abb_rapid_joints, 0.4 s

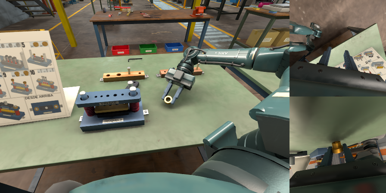R joints 103 79 -117 95 -35 86 75, 352 -316 31, -28 76 -59, -94 -35 0, 31. L joints 137 65 -107 99 113 -113 -35, 389 360 238, 0 0 -100, 94 34 0, 40. Torso joints 298. Base. Head -32 43. Camera 100 -44 381, 62 -39 -68, -53 -85 0
T_ROB_R: MoveAbsJ [102.7,79.1,-117.2,95.0,-35.1,85.5,75.1], vmax, fine, tool0;
T_ROB_R: g_MoveTo 31.2;
T_ROB_L: MoveAbsJ [136.5,65.4,-106.8,98.9,113.2,-112.7,-34.6], vmax, fine, tool0;
T_ROB_L: g_MoveTo 39.9;
Set_torso [297.6];
Set_base [0.0,0.0,0.0];
Set_head [-32.0,43.0];

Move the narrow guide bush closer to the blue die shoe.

T_ROB_R: MoveAbsJ [101.7,78.7,-117.3,94.6,-35.1,84.9,74.3], vmax, fine, tool0;
T_ROB_R: g_MoveTo 21.9;
T_ROB_L: MoveAbsJ [136.5,65.3,-106.8,98.8,113.2,-112.7,-34.6], vmax, fine, tool0;
Set_base [0.1,0.1,0.0];
